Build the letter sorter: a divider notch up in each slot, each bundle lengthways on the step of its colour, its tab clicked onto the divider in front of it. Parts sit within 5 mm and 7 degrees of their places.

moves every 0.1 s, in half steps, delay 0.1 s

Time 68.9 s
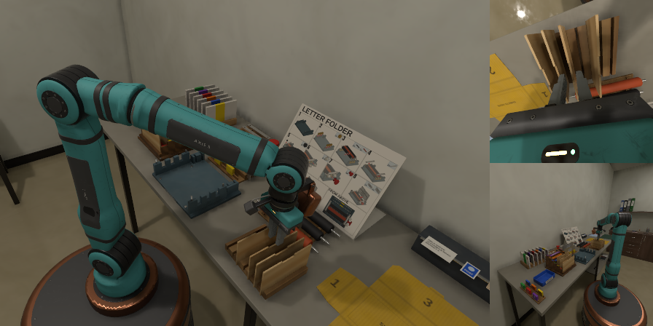C536 R536668396500600500441500581020

R497548500
R497546500
R497532500
R496516499
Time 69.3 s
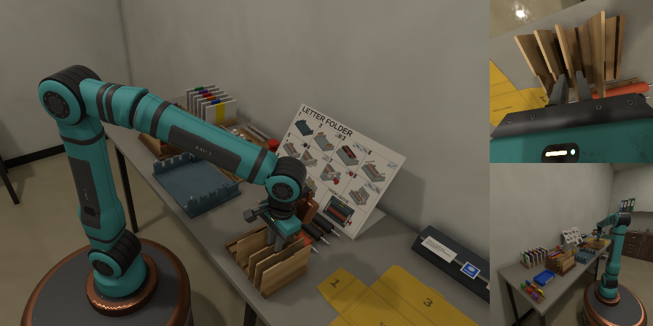C536 R536676396500600500441500581020

hold
hold
hold
R500498500500500500480
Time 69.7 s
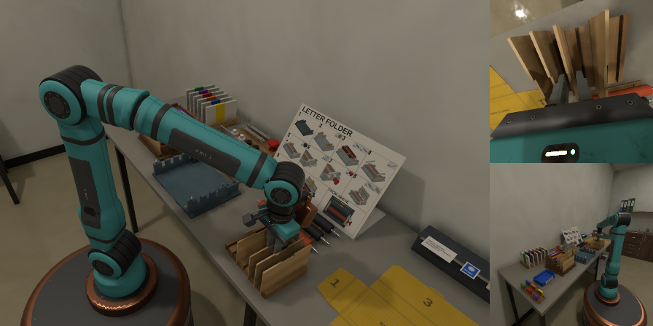C536 R536678396500600500441500581020

hold
hold
R497496500
hold
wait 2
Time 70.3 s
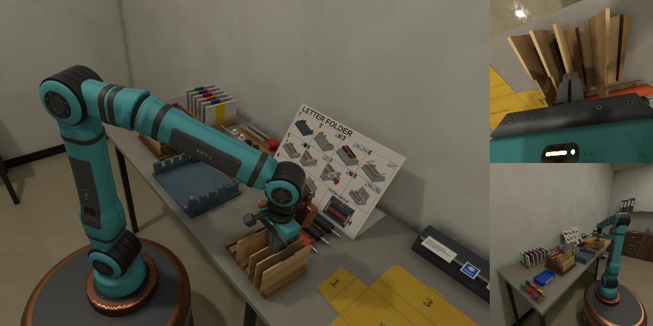C536 R536677396500600500441500581003

R497482500
R497464500
R497434500
R497410500
R498386499
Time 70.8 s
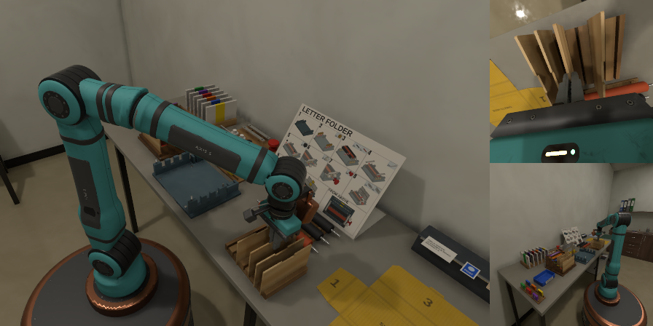C536 R536671396500600500441500581003

R496374502
R489376512500502500500
R479386529500504500500
R460412558500510500500
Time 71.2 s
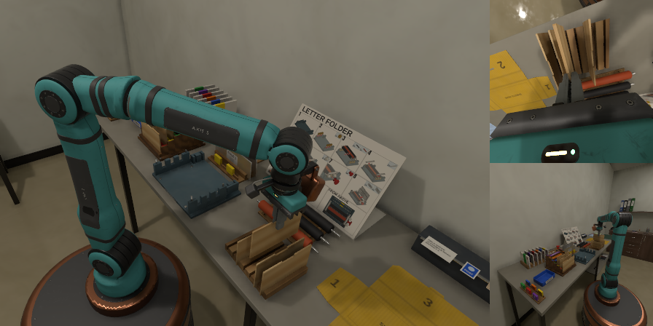C536 R535649397500600500441500581003

R442438584500516500500
R429466602500524500500
R424482608500528500500
R426492612500532500500
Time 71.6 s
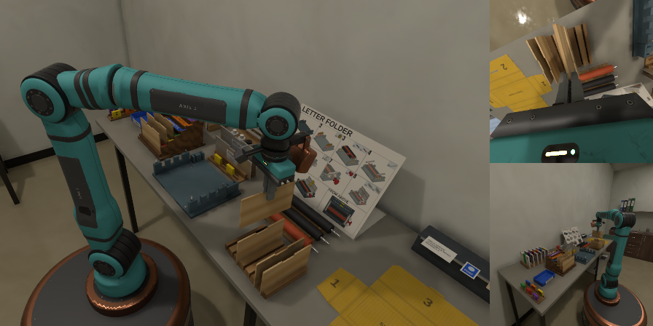C536 R525639412500600499450501587003

R426498612502532501500
R425500610503534499500
R426500610503534499500
R424500611502534501500
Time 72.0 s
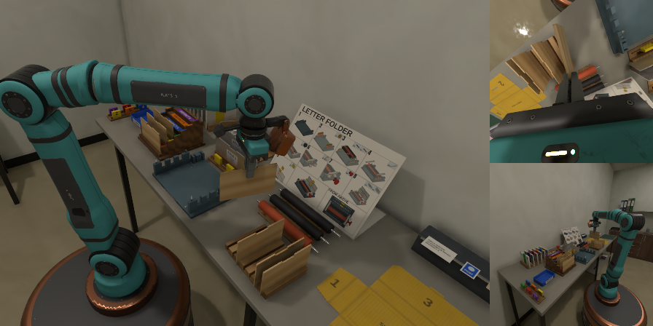C536 R513639432500600499469501595003

R425500611502532501500
R425502611502532500500
R426502612502532500500
R426502611502534500500
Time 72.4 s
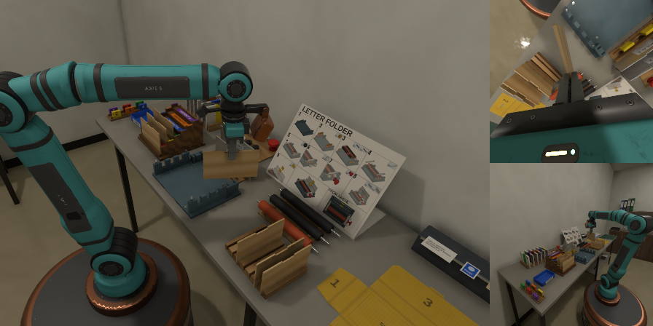C536 R500639451500600499488501599003

R427500612502534500500
R427500611502534500500
R426500611502534500500
R427502611502534502500
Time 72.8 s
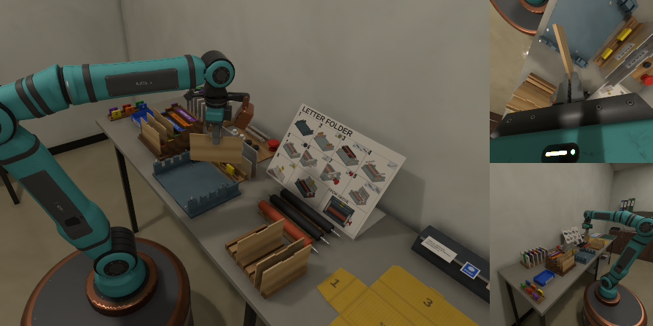C536 R487639471501600499509501600003

R427500611502534502500
R428502612502532502500
R427500611502532500500
R425500612502532501500
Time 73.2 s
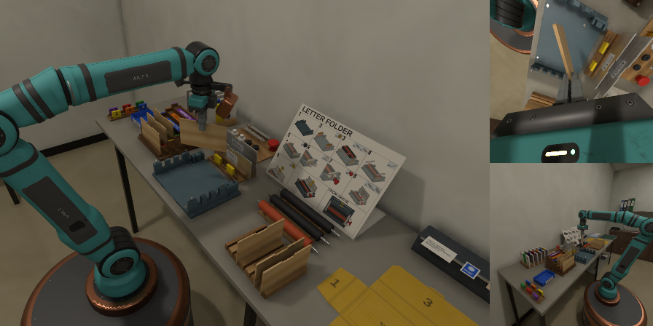C536 R474640491501600499529501596003

R425500611503534501500
R426502613503534501500
R426502612501534502500
R425502613501534502500
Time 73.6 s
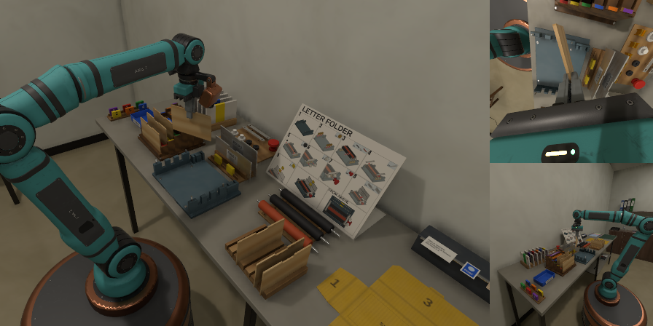C536 R461640510501600500548500588003

R427502612501534502500
R428502612503532501500
R426506612501532502500
R428514611501530502500
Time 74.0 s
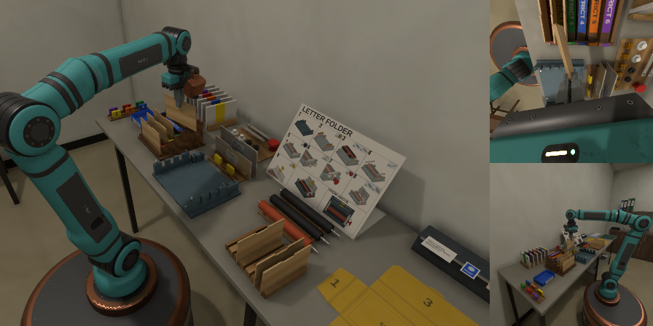C536 R448640530501600500565500576003

R429526607501526501500
R440540593501518501500
R453550571501512501500
R473548543
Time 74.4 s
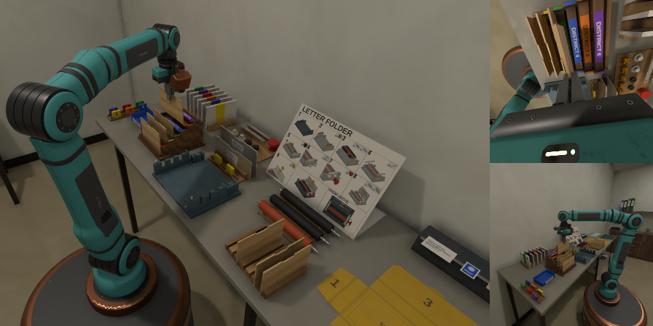C536 R437645548501600499575500566003

R486538520
R495520506
hold
hold
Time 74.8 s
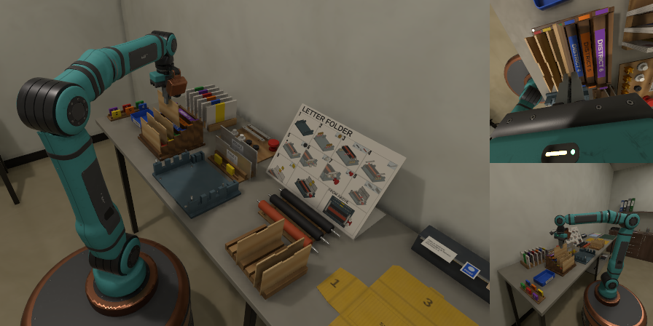C536 R434652552500600500577500564003

hold
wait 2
R501498496
hold
R501498496
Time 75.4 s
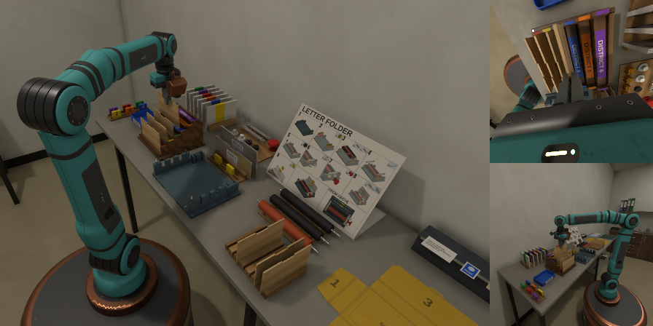C536 R434652552500600500577500564003

hold
hold
R500508497
R500518497
R500528497
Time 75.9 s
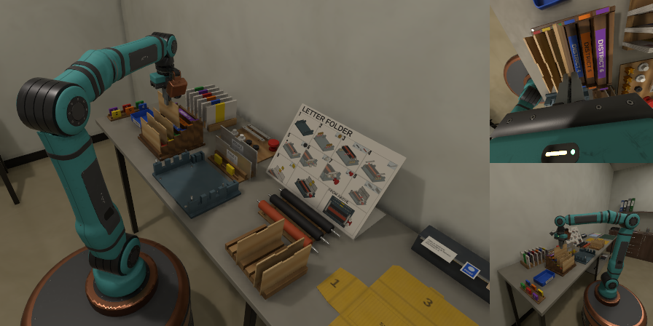C536 R434654552500600500577500564003

R501528498
R501528498
R501524498
R501522498
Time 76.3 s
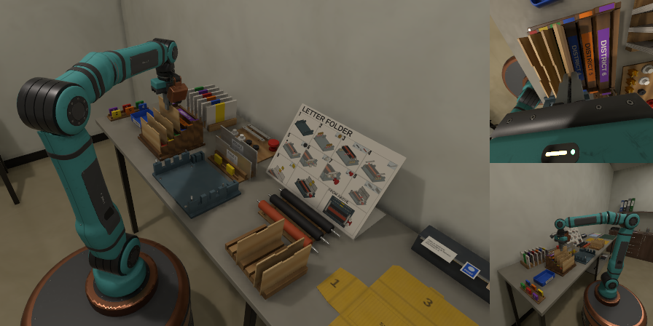C536 R434659552500600500577500564003

R501518498
R500520497
R498522499
R498520499
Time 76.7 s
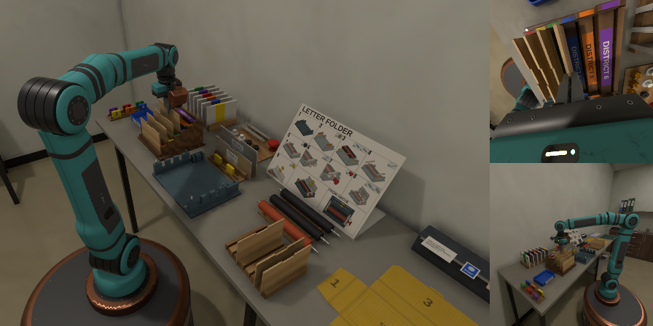C536 R434663552500600500577500564003

R498516499
R500510497
R500506497
hold
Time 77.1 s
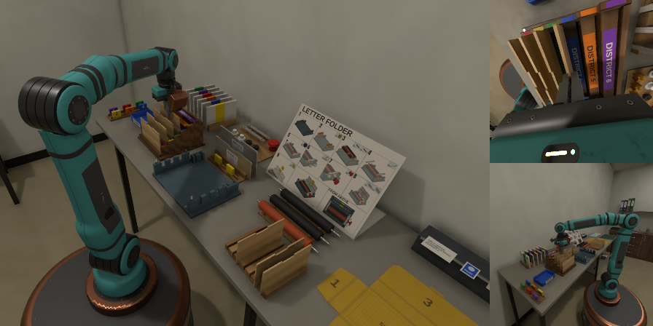C536 R434666552500600500577500564003

hold
hold
R500498497500500500510
R500498497500500500506
hold
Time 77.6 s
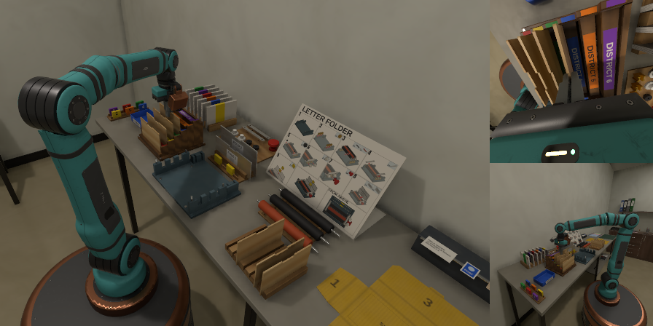C536 R434666552500600500577500564010

hold
R498494499
R500480497
R502462494
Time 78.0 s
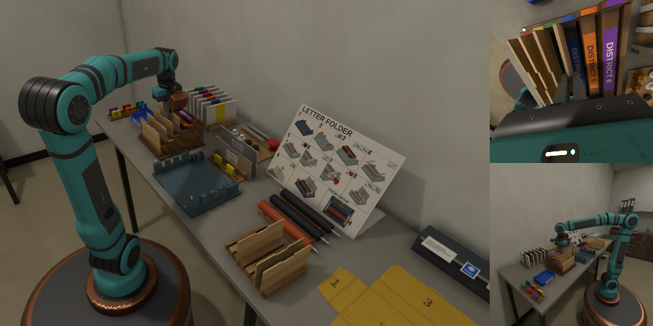C536 R434665552500600500577500564008

R516440472500498500500
R535430446502494501500
R553438416503486500500
R565456397501480498500
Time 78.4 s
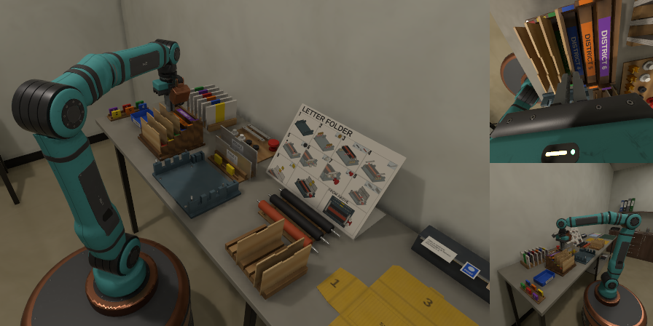C536 R440655544499600500574500567008

R569476387499474499500
R573490384499470499500
R575496384499468499500
R574498383499466498500
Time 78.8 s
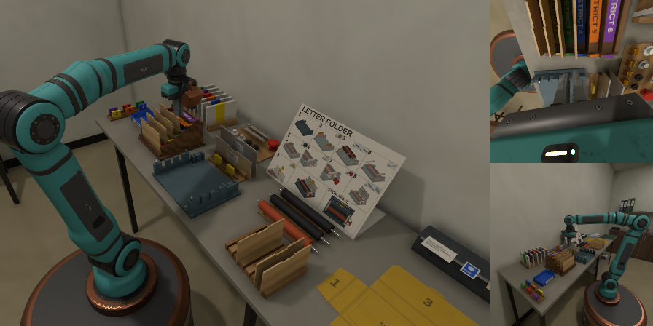C536 R452652525500600500562500579008

R574500384499466498500
R575500384499466498500
R573500383499468498500
R575500383499468498500
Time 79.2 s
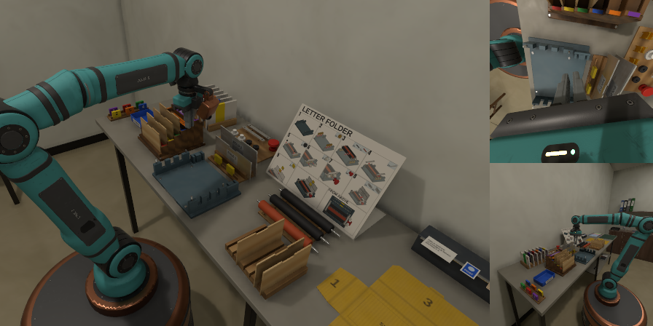C536 R466652504499600501544500590008

R574500383499466498500
R574500383499466498500
R574500385499466498500
R574500383497468499512
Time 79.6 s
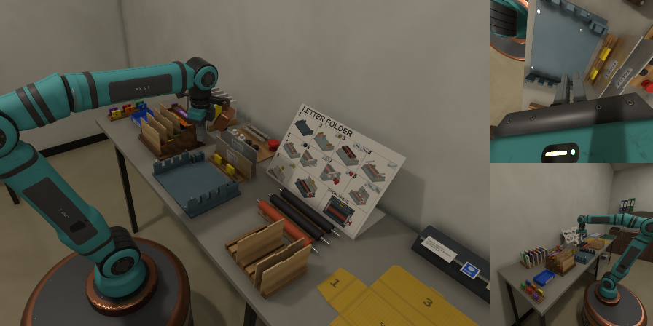C536 R478652484499600501525499597008

R575500384497468497500
R576500382497466496500
R575500383498466498500
R575500384498466498500
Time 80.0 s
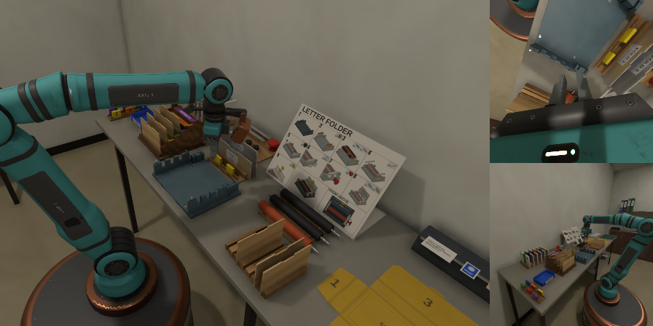C536 R492652464500600501505499600020

R577500384498468498500
R576500382498468498500
R574500382498466498500
R574500381498466500500
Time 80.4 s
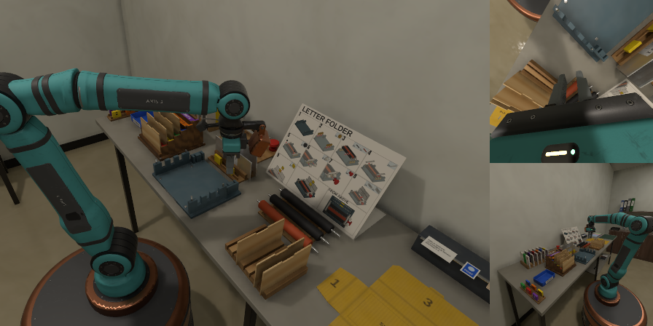C536 R505652444500600501485499599020

R575500382498466500500
R576500383498468500500
R576502383498466499500
R575502383499466497500
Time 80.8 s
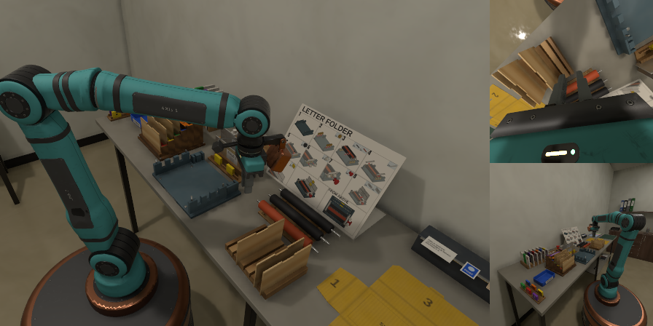C536 R518652423500600501465499594020

R576504383498466499500
R575506384498468499500
R573518384498472499500
R570532392498478499500
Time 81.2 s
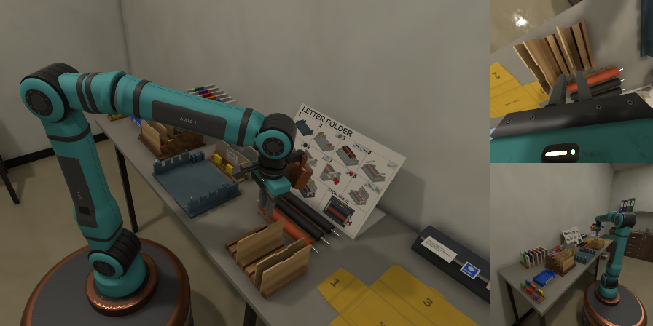C536 R532654403500600501447499585020

R555552412498484499500
R538564439
R520560468498496499500
R507544487
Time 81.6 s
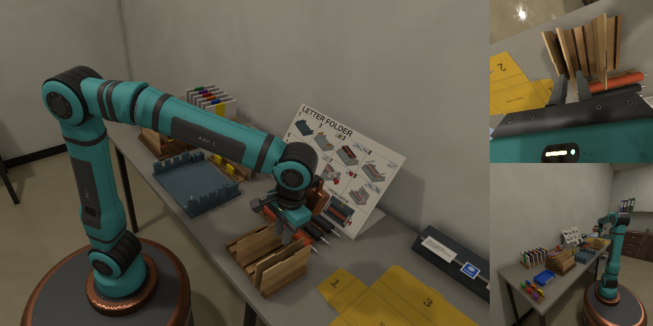C536 R540664391500600500442499581020

R500524497
hold
hold
hold
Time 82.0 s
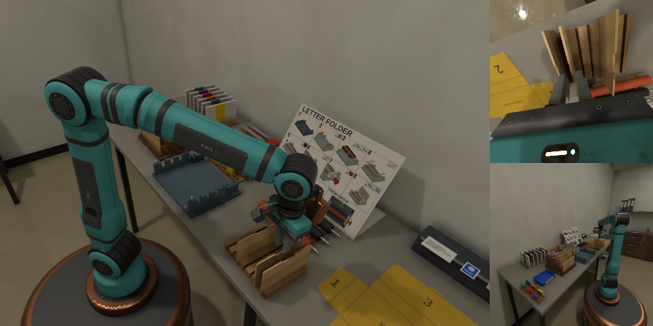C536 R540667390500600500441500581020

hold
hold
R497496500
hold
R496496502
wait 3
R498508499
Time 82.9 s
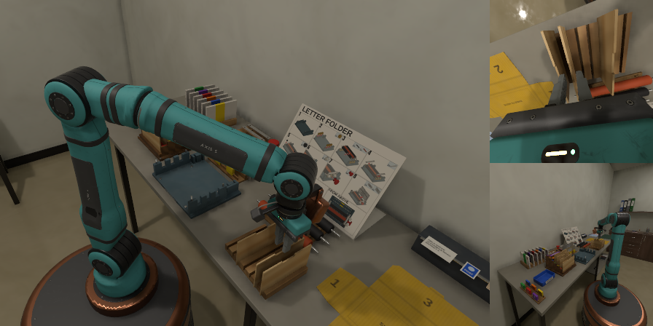C536 R540667390500600500441500581020

R498520499
R497538500
R497546500
R497544500
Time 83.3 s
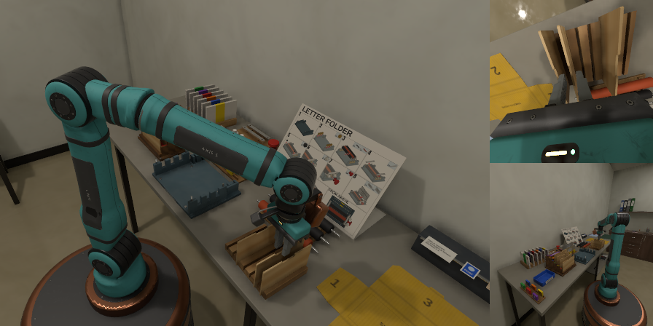C536 R540673390500600500441500581020

R498532499
R497516500
hold
R497498500
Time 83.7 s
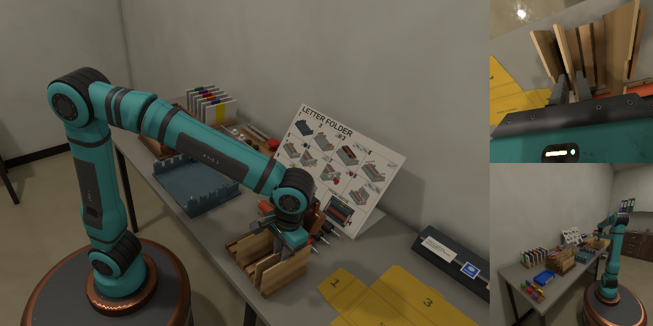C536 R540678390500600500441500581020

hold
R498498499500500500480
hold
hold
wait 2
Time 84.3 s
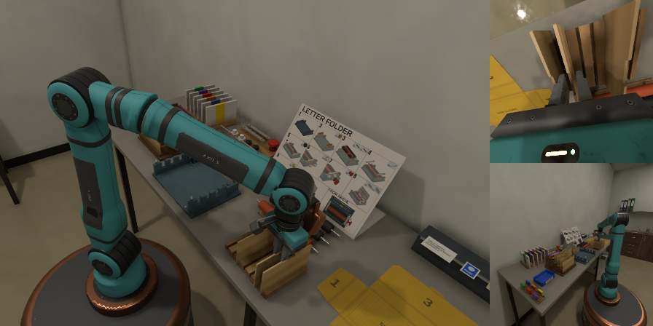C536 R540678390500600500441500581008

hold
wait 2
R497482500
R497462500
R497428500
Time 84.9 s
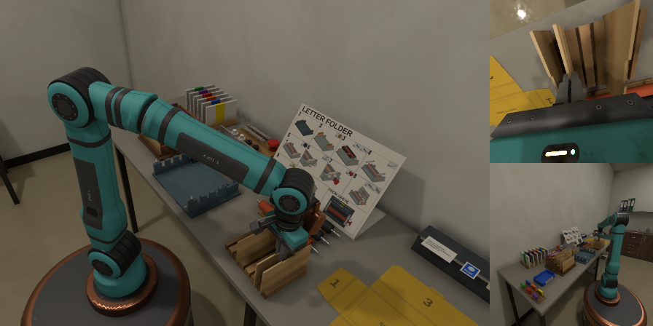C536 R540676390500600500441500581003

R497402500
R497380500
R496370502
R487374518
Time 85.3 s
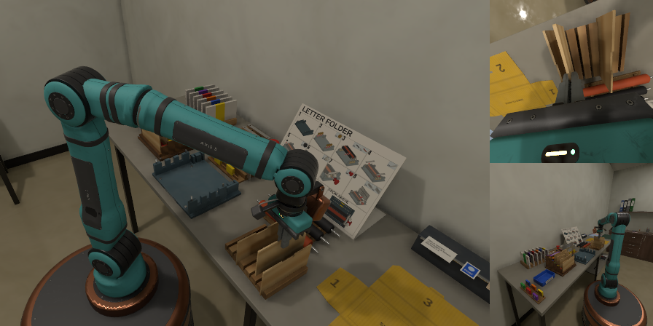C536 R540659390500600500441500581003

R475388538500504500500
R455416569500510500500
R441442593500518500500
R431468610500524500500
